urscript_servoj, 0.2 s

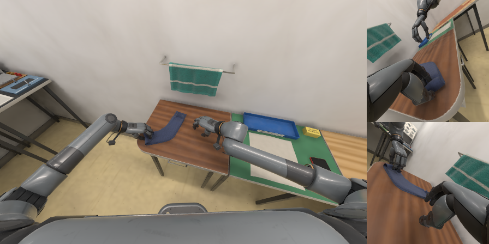R joints 13 61 -49 125 18 -31 34, 500 -101 893, 24 19 -95, 72 62 31, 39, tips 17 19 124, 26 75 125, 6 75 125, -15 75 121. L joints 13 50 -23 97 96 -61 -66, 509 204 822, 6 -25 -97, -22 94 -25, 20, tips 17 -27 123, 25 -65 124, 6 -63 125, -14 -60 122. Torso joints 694. Base. Head -2 52. Camera 125 -2 1443, 62 -2 -78, -3 -100 0
servoj([0.2237, 1.0607, -0.8530, 2.1765, 0.3212, -0.5390, 0.5984]) # right
rq_move(151) # right
set_thumb([0.017, 0.019, 0.124]) # right
set_index([0.026, 0.075, 0.125]) # right
set_middle([0.006, 0.075, 0.125]) # right
set_ring([-0.015, 0.075, 0.121]) # right
servoj([0.2185, 0.8705, -0.4059, 1.7011, 1.6827, -1.0571, -1.1469]) # left
rq_move(201) # left
set_thumb([0.017, -0.027, 0.123]) # left
set_index([0.025, -0.065, 0.124]) # left
set_middle([0.006, -0.063, 0.125]) # left
set_ring([-0.014, -0.060, 0.122]) # left
set_torso([0.694])
set_base([0.000, 0.000, 0.0000])
set_head([-0.0278, 0.8989])

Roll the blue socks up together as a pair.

servoj([0.2269, 1.0605, -0.8542, 2.1746, 0.3242, -0.5391, 0.5977]) # right
set_index([0.026, 0.074, 0.125]) # right
servoj([0.2163, 0.8583, -0.4055, 1.6879, 1.6891, -1.0538, -1.1655]) # left
rq_move(220) # left
set_thumb([0.017, -0.031, 0.123]) # left
set_index([0.025, -0.061, 0.124]) # left
set_middle([0.006, -0.058, 0.125]) # left
set_ring([-0.013, -0.054, 0.121]) # left
set_base([0.000, 0.000, -0.0003])
